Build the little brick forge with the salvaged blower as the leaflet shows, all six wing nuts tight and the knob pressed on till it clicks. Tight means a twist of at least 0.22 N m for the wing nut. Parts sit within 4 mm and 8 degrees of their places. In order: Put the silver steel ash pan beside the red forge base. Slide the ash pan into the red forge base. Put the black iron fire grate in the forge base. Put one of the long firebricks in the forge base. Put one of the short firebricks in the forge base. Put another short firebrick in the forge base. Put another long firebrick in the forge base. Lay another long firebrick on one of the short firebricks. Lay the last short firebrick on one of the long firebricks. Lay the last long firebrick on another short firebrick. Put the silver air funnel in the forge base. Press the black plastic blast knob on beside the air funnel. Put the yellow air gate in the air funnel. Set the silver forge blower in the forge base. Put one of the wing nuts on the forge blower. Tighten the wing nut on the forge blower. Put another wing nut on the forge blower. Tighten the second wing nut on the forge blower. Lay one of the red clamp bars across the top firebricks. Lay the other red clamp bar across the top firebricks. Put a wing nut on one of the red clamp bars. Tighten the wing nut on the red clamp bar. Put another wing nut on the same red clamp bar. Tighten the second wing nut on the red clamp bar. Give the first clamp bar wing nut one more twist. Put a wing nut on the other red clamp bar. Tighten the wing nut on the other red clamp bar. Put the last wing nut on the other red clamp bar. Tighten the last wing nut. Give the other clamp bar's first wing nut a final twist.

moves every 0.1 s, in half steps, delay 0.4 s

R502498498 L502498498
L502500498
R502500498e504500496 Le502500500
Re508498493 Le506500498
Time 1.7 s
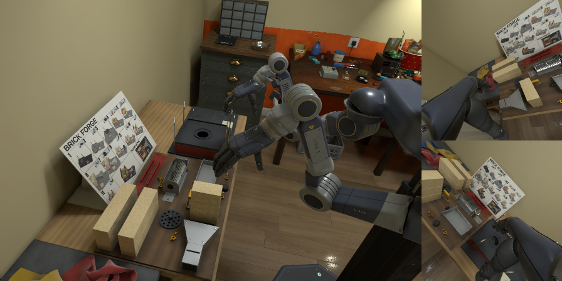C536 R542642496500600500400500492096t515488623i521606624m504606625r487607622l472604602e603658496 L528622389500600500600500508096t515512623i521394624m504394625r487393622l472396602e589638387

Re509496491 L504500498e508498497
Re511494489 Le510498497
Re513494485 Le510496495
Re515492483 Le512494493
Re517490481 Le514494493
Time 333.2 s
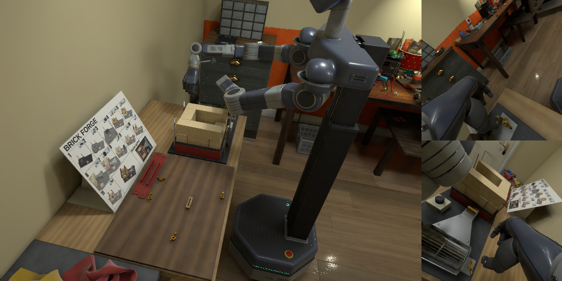C536 R491675590506600498479500402029t515517624i515577626m506544574r490541566l479539560e567620621 L555699596506600501433505426029t511484624i515423625m507457574r490460566l479461560e538634503

L511500481t506498500
L509500479t507500500
L505502480t506503501
L501502480t506505501
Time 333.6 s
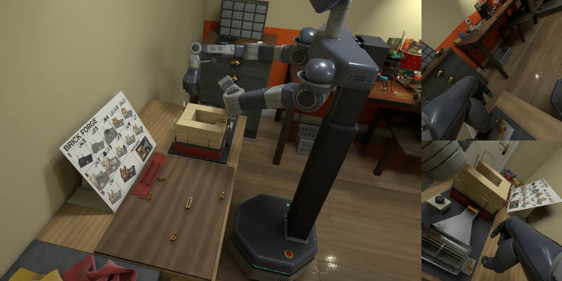C536 R491675590506600498479500402029t515517624i515577626m506544574r490541566l479539560e567620621 L557699595506600502433505426025t512480624i515423625m507457574r490460566l479461560e537634501

L497502480t505506501
L493504480t503507501
L493504484t502508501
Lt500509501
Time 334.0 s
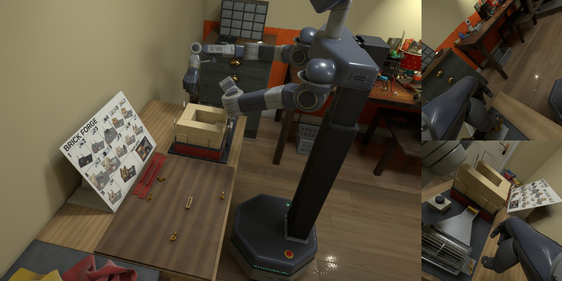C536 R492675590506600498479500402029t515517624i515577626m506544574r490541566l479539560e567620621 L558699592506600502433506426022t515477624i515423625m507457574r490460566l479461560e536634498

Lt499509500
Lt498508500
Lt497507500
Lt496505500
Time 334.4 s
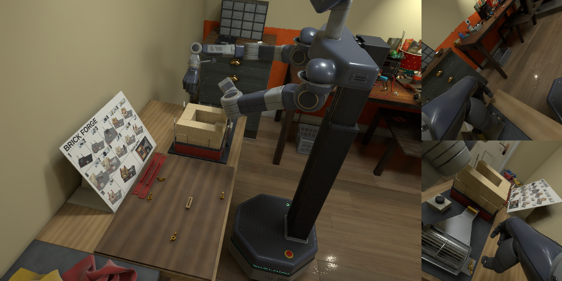C536 R492675590506600499479500402029t515517624i515577626m506544574r490541566l479539560e567620621 L557699590507600502433506426025t519480624i515423625m507457574r490460566l479461560e535635496

hold
Lt496503500
Lt496502500
Lt496501500
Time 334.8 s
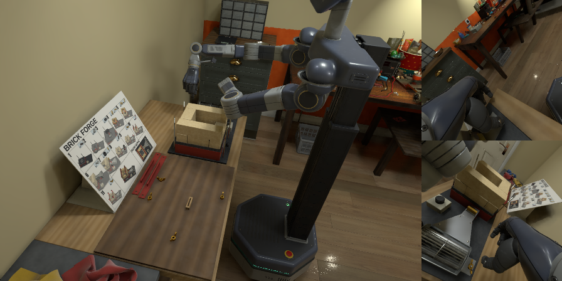C536 R492675590506600498479500402029t515517624i515577626m506544574r490541566l479539560e567620621 L557699589507600501433505426030t518485625i515423625m507457574r490460566l479461560e535635496

hold
Lt497500500
L500498498t497499500
L496498496
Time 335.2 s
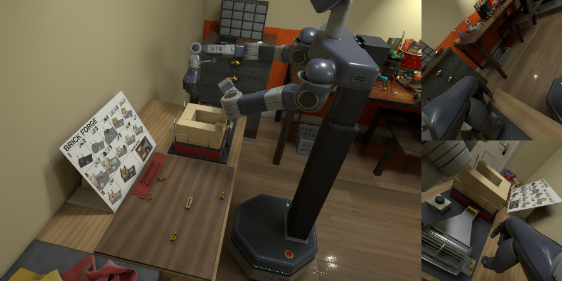C536 R492675590506600499479500402029t515517624i515577626m506544574r490541566l479539560e567620621 L557699589507600501433505426031t516486625i515423625m507457574r490460566l479461560e535635496

L490498495t497498499
L486498495
L486498497
L486498501
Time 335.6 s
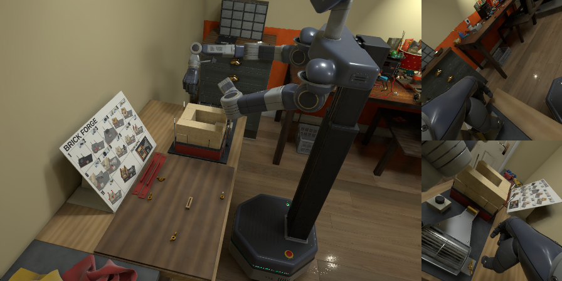C536 R491675590506600499479500402029t515517624i515577626m506544574r490541566l479539560e567620621 L557699589507600501433505426030t515485625i515423625m507457574r490460566l479461560e535635495

L488498505
L491498509
L491498511t497503500
L493498513
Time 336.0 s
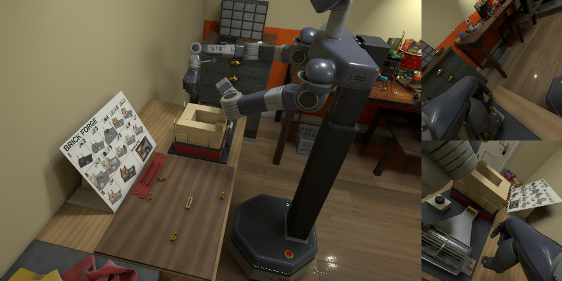C536 R491675590506600499479500402029t515517624i515577626m506544574r490541566l479539560e567620621 L554699588507600501433505426027t515482624i515423625m507457574r490460566l479461560e534635495

L497498512t497501501
L501498512
L505498512t497498500
L509498511t497496500
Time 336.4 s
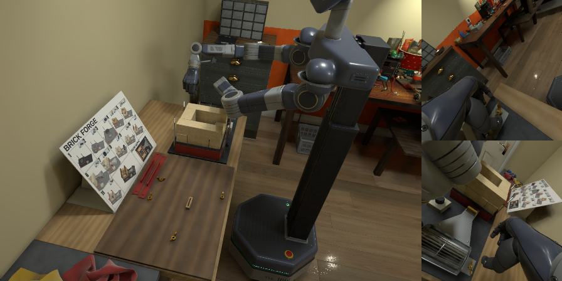C536 R491675590506600499479500402029t515517624i515577626m506544574r490541566l479539560e567620621 L551699590507600501434505425030t515485624i515423625m507457574r490460566l479461560e535635497

L511500511
L513500509t498494499
L515498507
L516498505t500493499e503494508
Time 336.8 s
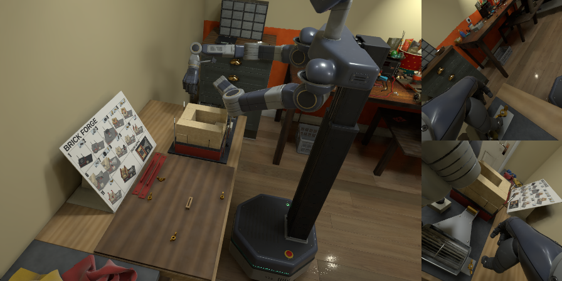C536 R491675590506600499479500402029t515517624i515577626m506544574r490541566l479539560e567620621 L551699593507600501433505426032t515487625i515423625m507457574r490460566l479461560e537634501

L518498501t501493499
L520498499t502493499
L520498495t503493500
L519498491t504493500
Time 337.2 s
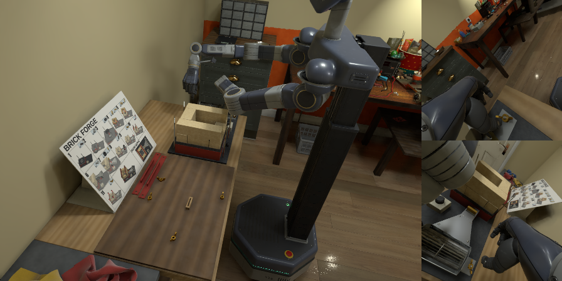C536 R491675590506600499479500402029t515517624i515577626m506544574r490541566l479539560e567620621 L553700595507600501433505426031t512486624i515423625m507457574r490460566l479461560e538634503

L517498487t505494500
L517498485
L513498483t507497500
L511500481
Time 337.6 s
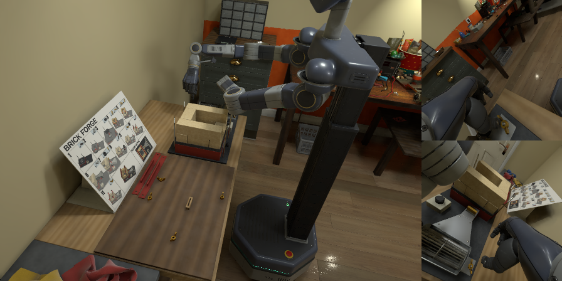C536 R491675590506600498479500402029t515517624i515577626m506544574r490541566l479539560e567620621 L556699596506600501433505426028t511483624i515423625m507457574r490460566l479461560e538633503

L507502480t507501501
L503502480t506503501
L499502480t505505501
L495502480t504507501
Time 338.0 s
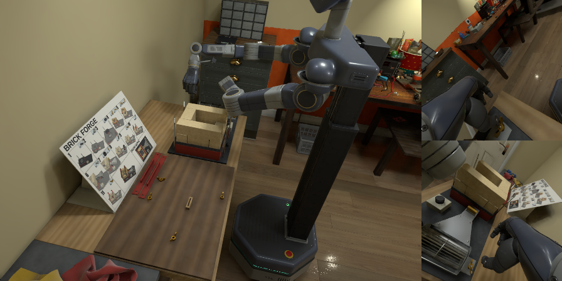C536 R491675590506600498479500402029t515517624i515577626m506544574r490541566l479539560e567620621 L558699594506600502433506426022t513477624i515423625m507457574r490460566l479461560e537634500

L491502483t503508501
L489502487t501509500
L487502489t500509500
L485502493t498509500
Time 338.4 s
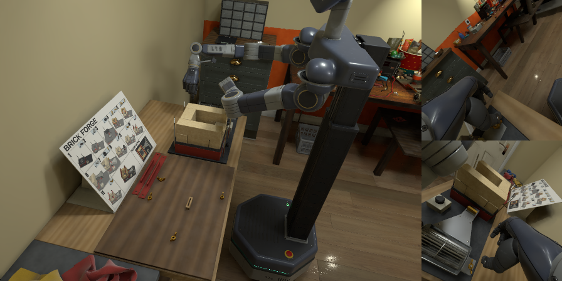C536 R492675590506600498479500402029t515517624i515577626m506544574r490541566l479539560e567620621 L558699591506600502433506426021t517476624i515423625m507457574r490460566l479461560e535635497

L484502495t497508500
L486500499t496506500
L488498505t495503500
L491498509t494501500
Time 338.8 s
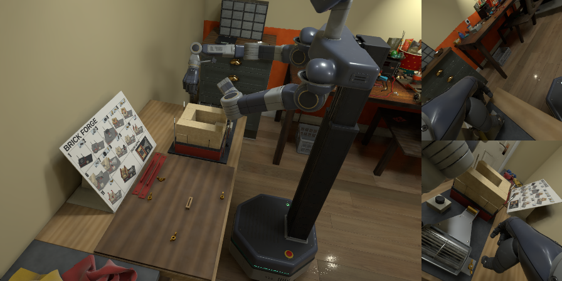C536 R492675590506600499479500402029t515517624i515577626m506544574r490541566l479539560e567620621 L555699589507600501433505426027t520482624i515423625m507457574r490460566l479461560e535635495

L493498509t494499500
L495498510t494497500
L497498512t495496500e505490520
L501498512t495496500
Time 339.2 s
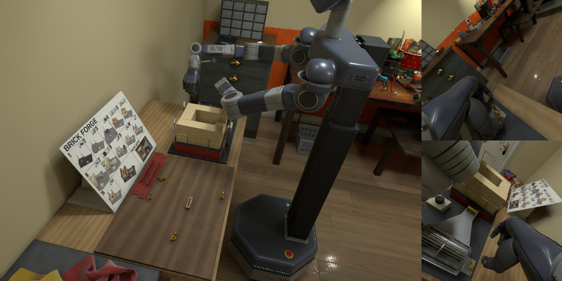C536 R491675590506600499479500402029t515517624i515577626m506544574r490541566l479539560e567620621 L552700589507600501433505426033t519488624i515423625m507457574r490460566l479461560e535635496

L505498512t496496500
L507498512t497495500
L507498510
L506498506t498494499
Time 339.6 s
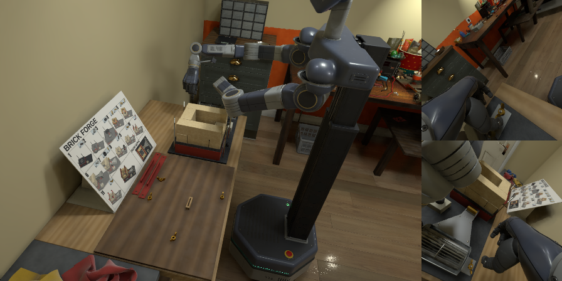C536 R491675590506600499479500402029t515517624i515577626m506544574r490541566l479539560e567620621 L551700592507600501433505426032t515487625i515423625m507457574r490460566l479461560e536634499

Lt499494499
L504498498t500493499
hold
Lt501494499
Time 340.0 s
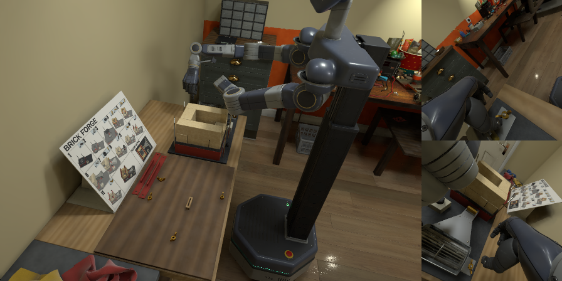C536 R491675590506600499479500402029t515517624i515577626m506544574r490541566l479539560e567620621 L552700595507600501433505426031t513486625i515423625m507457574r490460566l479461560e537633502

Lt502494499
hold
Lt502495500
Lt503495500
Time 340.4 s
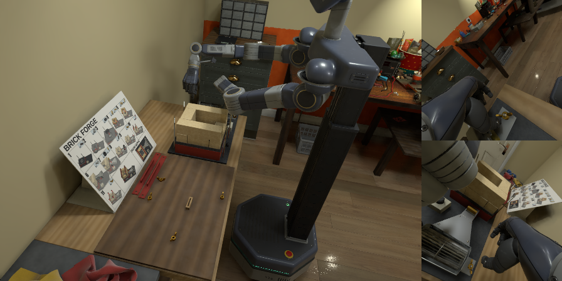C536 R491675590506600499479500402029t515517624i515577626m506544574r490541566l479539560e567620621 L552700595507600501433505426029t512484624i515423625m507457574r490460566l479461560e538633502

hold
L508498499
L514498503t503496500
L518498503
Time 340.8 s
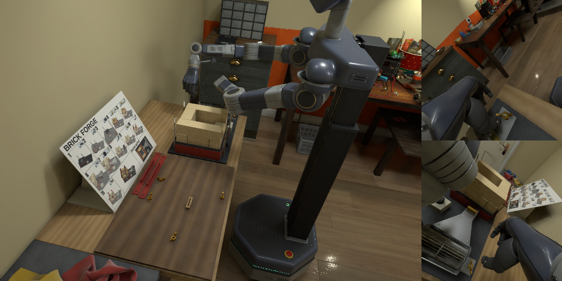C536 R491675590506600499479500402029t515517624i515577626m506544574r490541566l479539560e567620621 L552700595507600501433505426028t513483624i515423625m507457574r490460566l479461560e538633502

L520498501t504495500
L522498497
L524498494
Lt506493499
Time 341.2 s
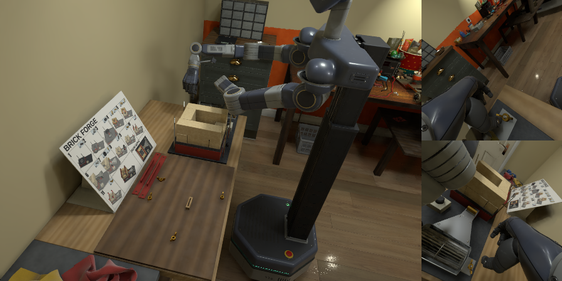C536 R491675590506600499479500402029t515517624i515577626m506544574r490541566l479539560e567620621 L553700595507600501433505426029t513484624i515423625m507457574r490460566l479461560e538633503

Lt508492499
L514500495t510491499
Lt511490499
Lt512489499
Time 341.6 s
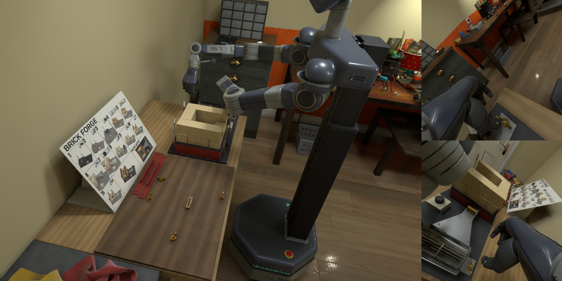C536 R491675590506600498479500402029t515517624i515577626m506544574r490541566l479539560e567620621 L555699595506600502433505426031t510486624i515423625m507457574r490460566l479461560e538634502

hold
Lt513489499
Lt513488499
L520498495t514488499
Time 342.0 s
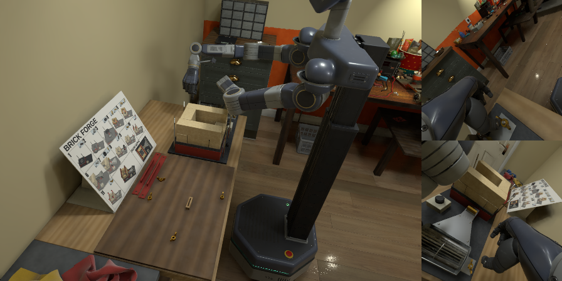C536 R491675590506600498479500402029t515517624i515577626m506544574r490541566l479539560e567620621 L555700595506600502433505426031t510486624i515423625m507457574r490460566l479461560e538634502

L526498492t515488499
L526498492
Lt517487499
R506496496 Lt518486499
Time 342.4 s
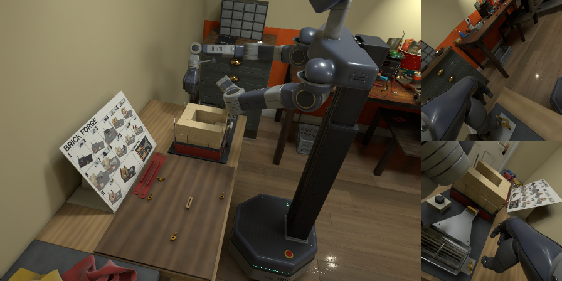C536 R491675590506600498479500402029t515517624i515577626m506544574r490541566l479539560e567620621 L555700595506600502433505426030t511485624i515423625m507457574r490460566l479461560e538634502

Lt519486499
Lt519485498
Lt520485498
Lt521485498
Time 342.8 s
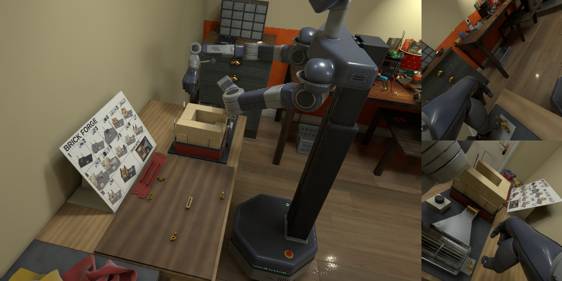C536 R491675590506600498479500402029t515517624i515577626m506544574r490541566l479539560e567620621 L556700595506600502433505426031t510485624i515423625m507457574r490460566l479461560e537634502

hold
L514500495t522484497
L506498498t522484497
L502490498t521485496
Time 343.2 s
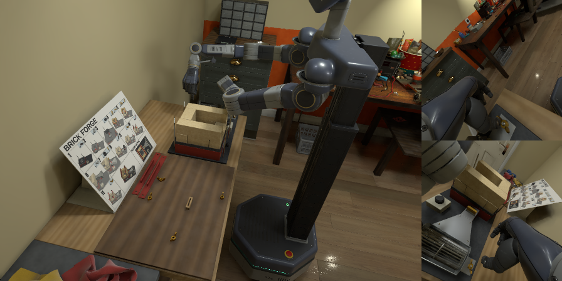C536 R491675590506600498479500402029t515517624i515577626m506544574r490541566l479539560e567620621 L556699595505600502433505426030t511485624i515423625m507457574r490460566l479461560e537634502

L502480498
L506466498
L512456495t513490497e488476501
L506470496t499499500
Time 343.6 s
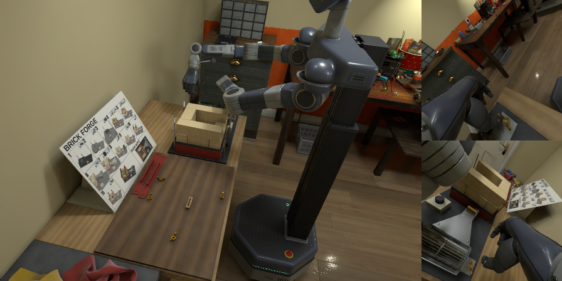C536 R491675590506600498479500402029t515517624i515577626m506544574r490541566l479539560e567620621 L554699596505600502433505426027t517482625i515423625m507457574r490460566l479461560e538634502

L498488498t488510503
Lt486512503
Lt488509502
hold
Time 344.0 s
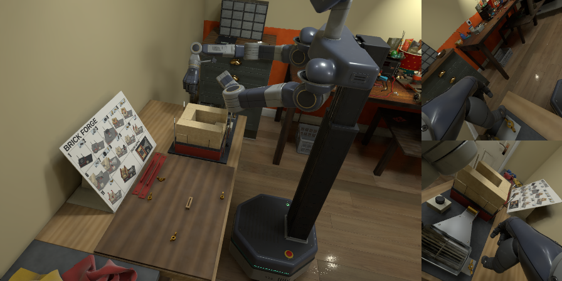C536 R492675590505600499479500402029t515517624i515577626m506544574r490541566l479539560e567620621 L555692596506600502433505426015t533470621i515423625m507457574r490460566l479461560e536631502

Lt496504500i501497501m499500502
Lt498511501i503488502m499497518
Lt499521500i504480501m498481539
Lt500525499i507477499m500448547
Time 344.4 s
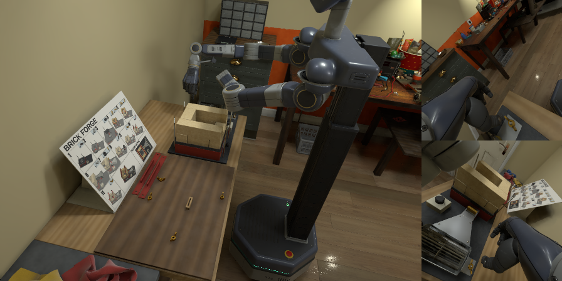C536 R491675590506600498479500402029t515517624i515577626m506544574r490541566l479539560e567620621 L554692596507600501433505426027t517482625i515423625m507457574r490460566l479461560e536630502

Lt500520498i506483498m501445533
Li505491498m502456511
Lm501480500
hold
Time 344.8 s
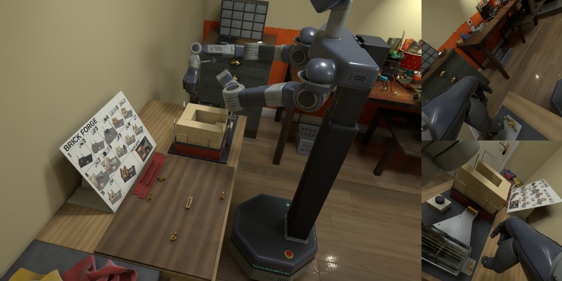C536 R492675590506600499479500402029t515517624i515577626m506544574r490541566l479539560e567620621 L554692596507600501433505426054t515497625i518407627m505448604r490460566l479461560e536630502

hold
hold
hold
hold
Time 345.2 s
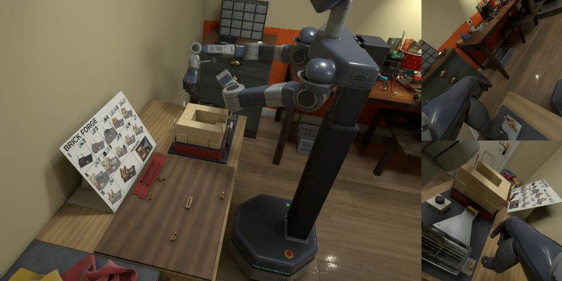C536 R492675590506600499479500402029t515517624i515577626m506544574r490541566l479539560e567620621 L554692596507600501433505426096t515512623i524394624m506395626r490460566l479461560e536630502

L502464498t500486502i500508501m500508500
L502428496t500482502i500512501m500512500
L500404496t500484501i500513500m500512500
L497396490500498500500t500489500i500511500m500512500e475444492
L489396479498490500500t500488500i500512500m500512500
L475406462498484500500t500486500i500513500m500512500
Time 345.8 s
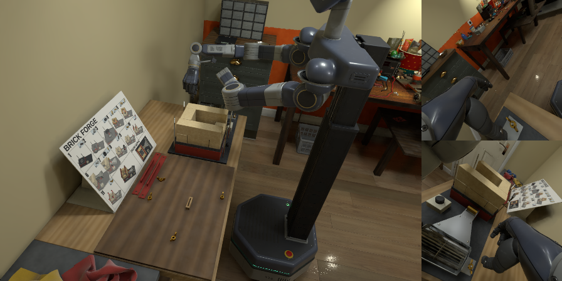C536 R492675590506600498479500402029t515517624i515577626m506544574r490541566l479539560e567620621 L554687596507600501433505426092t515506624i524399626m506398625r490460566l479461560e535629502

L462426442500476500500t500487500i500512500m500512500
L449448425500468500500t500490500i500512500m500512500e466474410
L442470418498464500500t500491500i500512500m500512500e471476402
L442486416498464500500t500491500i500512500m500512500e479482403
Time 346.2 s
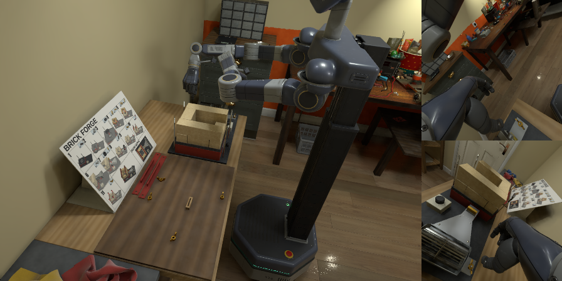C536 R492675590506600498479500402029t515517624i515577626m506544574r490541566l479539560e567620621 L552665593506600501437505422058t515488625i524415625m506414625r490460566l479461560e529617498

L442496418498464500500t500491500m500512500e489492400
L442496418498464500500t501489497i499506499m500506498r500500499l500500499e497494402
L442496416498464500500t500499500i500503500m500503500r500500501l501500500e504488406
L442496416498462500500t501492498i499505499m500505499r499500500e510486407
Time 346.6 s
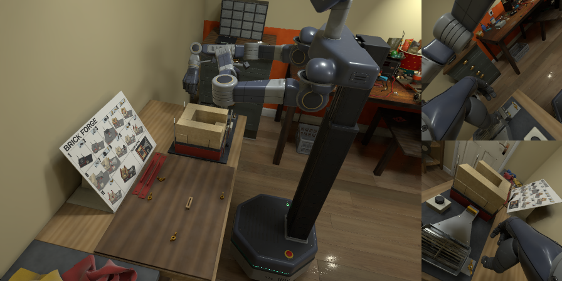C536 R492675590506600499479500402029t515517624i515577626m506544574r490541566l479539560e567620621 L540655577505600502458504409030t515475625i524431626m506429626r490460566l479461560e522611479

L440496416498462500500t502479492i499512496m499512496r500499498l500500498e516490413
L442498416498464500500t501496499i500503499m500502499r500499500l499500500e521492418
L442498418498464500500t499508502i501497501m500497501r500500501l500500501e525490422
L440496418498464502500m501494503e527490430
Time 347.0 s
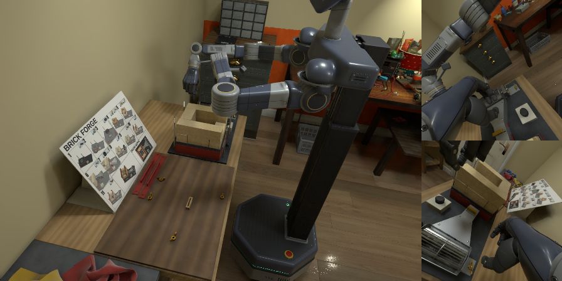C536 R492675590506600498479500402029t515517624i515577626m506544574r490541566l479539560e567620621 L527654559505600503485503401014t515466624i523438625m506437625r490460566l479461559e521608457

L442496418498464502500e530484434
L442496416498462500500
L442494418498462500500
L440496418498464500500e531490454
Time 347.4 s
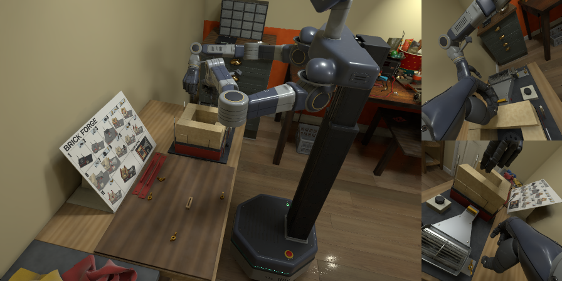C536 R491675590506600498479500402029t515517624i515577626m506544574r490541566l479539560e567620621 L514654540504600503514503401006t515463623i524441624m506441624r490460566l479461560e526606438

L442498418498464500500e531490456
L442496418498464500500e528488466
L442496418498464502500e528488468
L440496418498462502500e524490474
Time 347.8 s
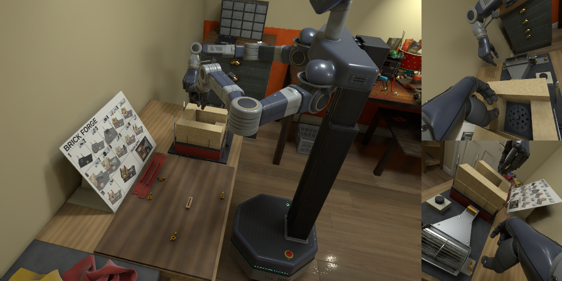C536 R491675590506600499479500402029t515517624i515577626m506544574r490541566l479539560e567621621 L500653522502600503541502409013t515467624i524440625m506439625r490460566l479461560e533603424

L440496418498462500500e522492476
L442496418498464500500e517488485
L442498418496464502500
L443498420498462502500
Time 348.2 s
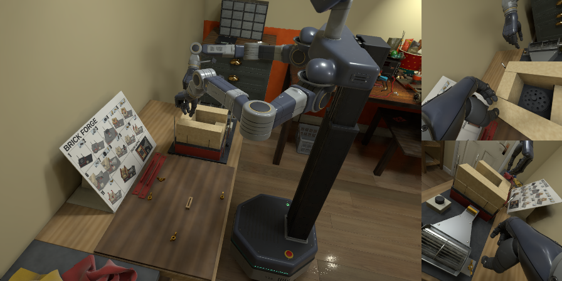C536 R492675590506600499479500402029t515517624i515577626m506544574r490541566l479539560e567620621 L487653504501600503565501424013t515467624i524440625m506439625r490460566l479461560e541601415

L443502420498462500500
L443516420498464500500e502500498
L447538425498466502500e496510502
L454560435498470502500e490524507
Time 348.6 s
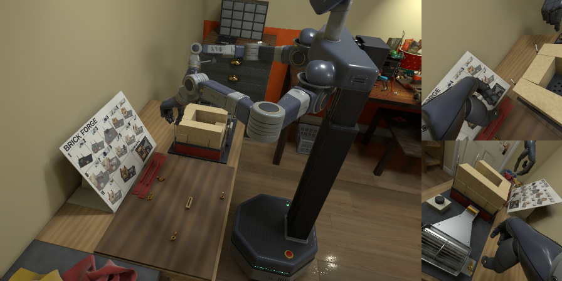C536 R491675590506600499479500402029t515517624i515577626m506544574r490541566l479539560e567621621 L473652485500600501584500446013t515467624i524440625m506439625r490460566l479461560e545599410

Re496498496 L467582454498480502500e489540509
L480596473498488502500e487550513
L493604488498494500500e489556515
L500602498e491558517
